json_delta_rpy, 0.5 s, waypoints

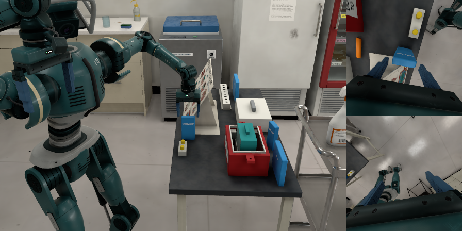R 345 -335 571, 0 0 -100, 0 -100 0, 110. L 265 481 137, 0 1 -100, -92 -40 0, 81. Base. Camera 939 -801 880, -45 76 -46, 87 50 -2

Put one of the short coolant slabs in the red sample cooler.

{"right": {"position": {"x": 0.3, "y": 0.1, "z": -0.3}}, "left": {"position": {"x": 0.3, "y": -0.1, "z": -16.0}}, "base": {"forward": 0.2, "left": 0.1, "turn_left": 0.0}}
